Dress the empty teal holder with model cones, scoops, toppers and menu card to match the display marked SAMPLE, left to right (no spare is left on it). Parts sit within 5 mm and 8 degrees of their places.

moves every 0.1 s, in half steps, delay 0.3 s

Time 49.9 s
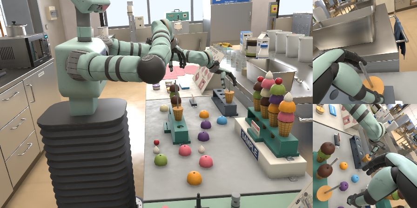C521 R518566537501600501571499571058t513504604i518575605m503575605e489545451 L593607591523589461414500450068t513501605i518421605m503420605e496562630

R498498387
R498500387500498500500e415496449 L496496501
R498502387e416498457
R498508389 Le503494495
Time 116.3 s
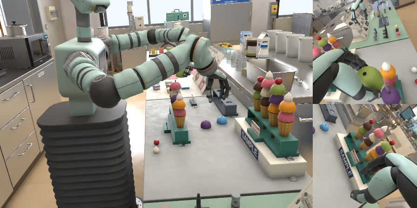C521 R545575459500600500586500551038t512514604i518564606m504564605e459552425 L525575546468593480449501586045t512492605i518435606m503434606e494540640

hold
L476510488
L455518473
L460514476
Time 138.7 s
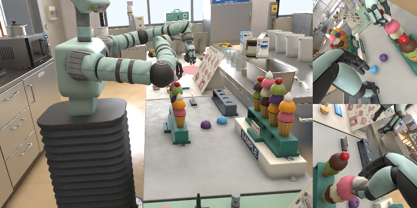C521 R518584564500600500570500572021t513520605i518553606m503553605e499555474 L543574609500600500473500596037t513485605i518436606m503436606e476543666

hold
hold
hold
R498498498500496500500t500508498i500495498m500498499
R498498498502494500500t500501500i500499500m500499500
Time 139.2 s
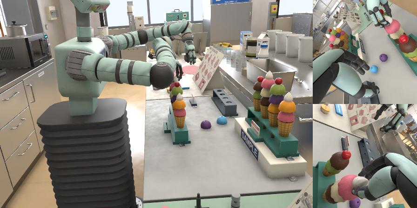C521 R518585564500600500570500572021t513520605i518553606m503553605e499556474 L543574609500600500473500596037t513485605i518436606m503436606e476543666

Rt500499500i500501500m500501500
Rt500499500i500502500m500502500
Rt500498500i500502500m500503500
Rt500497500i500503500m500503500
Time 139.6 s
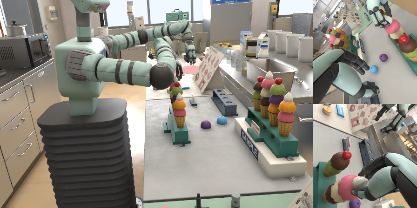C521 R518585564500600501568500573023t513519605i518554606m503554605e498557474 L543575609500600500473500596037t513485605i518436606m503436606e476543666

R498498498500502498500t500493500i500509500m500509500
Rt500496500
R498496498500502500500t500499500
R498490498i499501500m500502500
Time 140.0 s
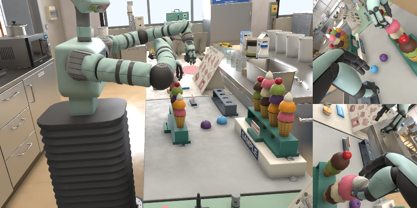C521 R518586564500600501568500573028t513516605i518557606m503557605e498557474 L543574609500600500473500596037t513485605i518436606m503436606e476543666

R498456498
R498424498500502500500
R496422499
R496438499
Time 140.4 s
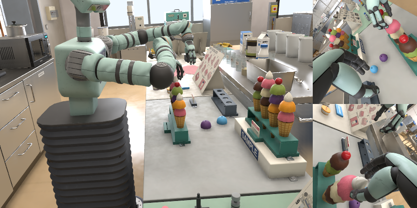C521 R518584564500600500569500572038t513514605i518564606m503564605e498556474 L543575609500600500473500596037t513485605i518436606m503436606e476543666

R498464498
hold
hold
R497498496
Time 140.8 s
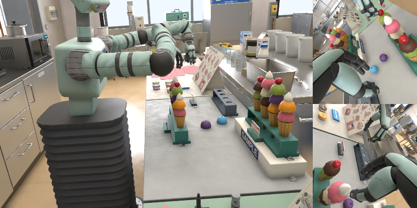C521 R518570564500600500570500572037t513514605i517564606m503564605e499545475 L543574609500600500473500596037t513485605i518436606m503436606e476543666

B499500500
B490500500
B476499500
B464498500
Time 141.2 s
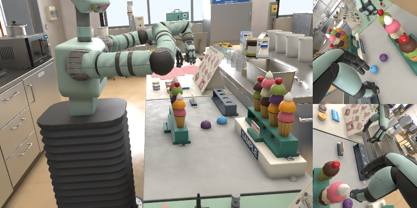C521 R518569564500600500570500572037t513514605i517564606m503564605e499544475 L543575609500600500473500596037t513485605i518436606m503436606e476543666

B460498500
B466498500
B481499500
hold
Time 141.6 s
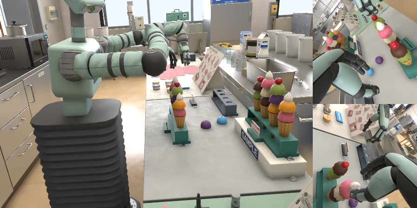C521 R507569563500600500570500572037t513514605i517564606m503564605e490544474 L532575609500600500473500596037t513485605i518436606m503436606e466543666

hold
hold
hold
hold
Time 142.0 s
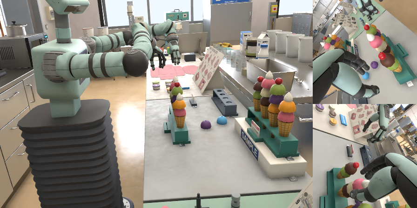C521 R499569562500600500570499572037t513514605i517564606m503564605e481544474 L523574608501600500473500596037t513485605i518436606m503436606e458543665

hold
hold
hold
hold
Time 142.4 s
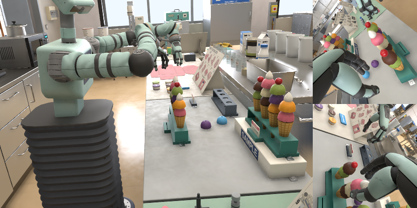C521 R499569563500600500570500572037t513514605i517564606m503564605e481544473 L524574608500600500473500596037t513485605i518436606m503436606e457543665

L512516510500484500500t500497500i500503500m501502500
L518528521500468500500t500493500i500507500m501506500
L519534527500462500500
L521536527500462498500t500497500i500503500
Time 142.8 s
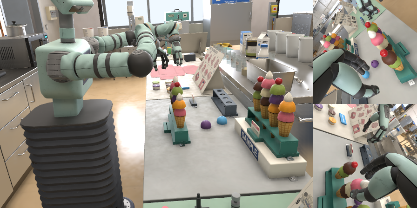C521 R501570563500600500570500572037t513514605i517564606m503564605e481544474 L525575608500600500472500596037t513485605i518436606m503436606e458543665

L524538524502464498500t500495499i499505499m500502499
L526538524502464500500t500498500i500501500m500502500
L526536524500462500500t500496499i500504499m500502499
L525536526500462498500t500501500i500499500m500501500
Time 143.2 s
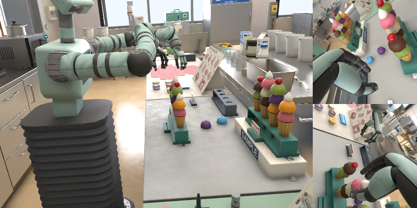C521 R500569563500600500570500572037t513514605i517564606m503564605e481544473 L530584614500600500446500584025t513479605i518443606m504442606e455546668

L523536527500462498500t500501500
L523536527500462498500
L522536525502462498500
L524536524502464500500
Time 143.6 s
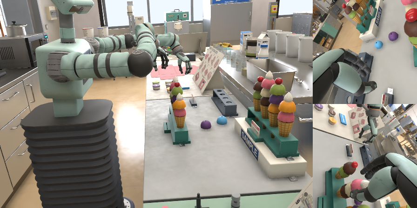C521 R500569563500600500570500572037t513514605i517564606m503564605e481544473 L536593620500600500425500566020t513477604i518445605m504443605e454548668

L524536524500464500500
L524536524500462498500
L524536524502462498500
L522538525502462500500
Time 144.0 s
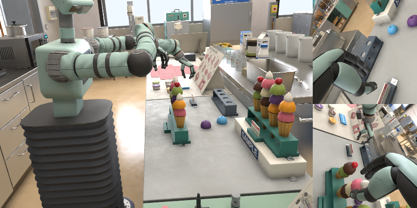C521 R500569563500600500570500572037t513514605i517564606m503564605e481544473 L542601627499600500409500542021t513478604i518444605m504443605e455550668

L524548524502462500500
L522560523502466500500
L515564516500476498500e517530477
L507558507502486498500
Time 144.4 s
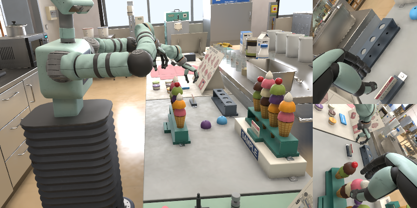C521 R500569563500600500570500572037t513514605i517564606m503564605e481544473 L547611633499600500401500514021t513478604i518444605m504443605e457553666

L500534502
hold
L496498499500500500500
L498496498
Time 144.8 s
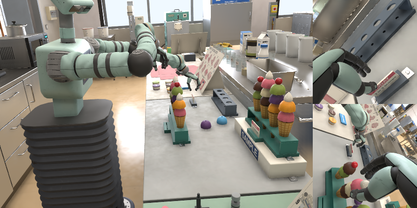C521 R500569563500600500570500572037t513514605i517564606m503564605e481544473 L551624636500600500400500499021t513478604i518444605m504443605e460560661

hold
L497498496t500498500i500503500m500503500
L495514497t500496500i500505500m500505500
L495532497t500496500i500505500
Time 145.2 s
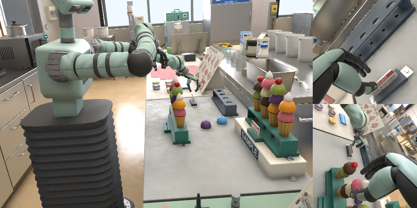C521 R500569563500600500570500572037t513514605i517564606m503564605e481544473 L551625636500600500400500499021t513478604i518444605m504443605e460561661

L495536497t500496500i500506500m500505500
L496532499t500496500i500506500m500505500
L498516498t500496500i500506500m500505500
L498502498t500496500i500506500m500505500
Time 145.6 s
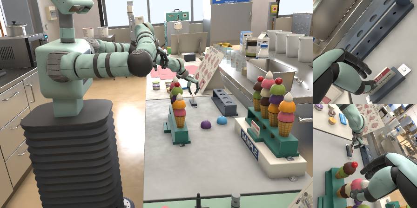C521 R500569563500600500570500572037t513514605i517564606m503564605e481544473 L550630636500600500400500499013t513474604i518449605m504448605e460563660

Lt500496500i500505500m500505500
Lt500496500m500505500
Lt500499500i500503499m500500499
Lt500494498i499506498m500501499
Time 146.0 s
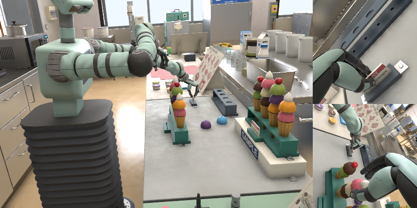C521 R500569563500600500570500572037t513514605i517564606m503564605e481544473 L550634636500600500400500499003t513470604i518455606m504454606e461565659

Lt501489496i499508497m500502498
Lt501485494i499509496m500504498
Lm500503498
Li499510496m500504499
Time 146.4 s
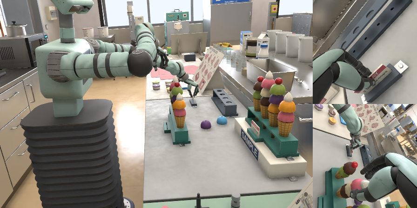C521 R500569563500600500570500572037t513514605i517564606m503564605e481544473 L550634636500600500400500499000t513469605i517458606m504456605e461565659

Li499511496
L496490499
L493458497500500498500
L487426492
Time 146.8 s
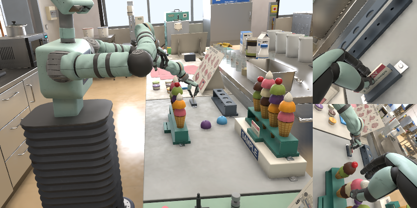C521 R500569563500600500570500572037t513514605i517564606m503564605e481544473 L550634636500600500400500499000t513468604i517457606m504456605e461565659

L460426476499500494500
L431444461499500492500
L411468452498500490500
L402488447496500488500
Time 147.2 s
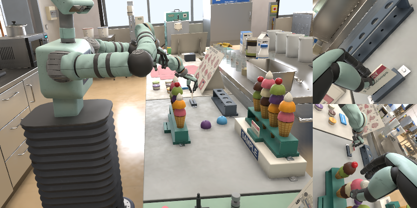C521 R500569563500600500570500572037t513514605i517564606m503564605e481544473 L548624635502600500400502499000t513468604i517458605m504457605e459561662

L400498445496500488500
L400500445496500488500
L402500443496500488500t502486495i499508496m500504497e472510517
L401500441496500488500e479520509
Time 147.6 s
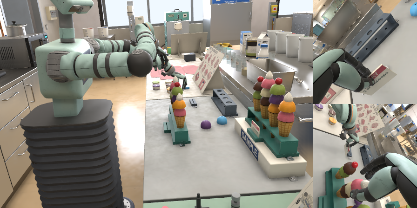C521 R500569563500600500570500572037t513514605i517564606m503564605e481544473 L530618624511599499401511498000t513468604i517458605m504457605e449557672

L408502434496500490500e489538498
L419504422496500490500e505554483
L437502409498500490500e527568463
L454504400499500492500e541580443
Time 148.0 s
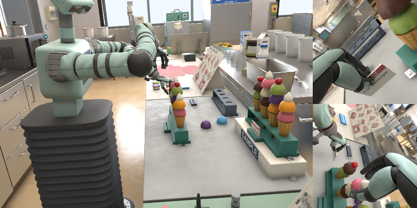C521 R500569563500600500570500572037t513514605i517564606m503564605e481544473 L509619612520598496402520498000t513468604i517458605m503457604e442560676

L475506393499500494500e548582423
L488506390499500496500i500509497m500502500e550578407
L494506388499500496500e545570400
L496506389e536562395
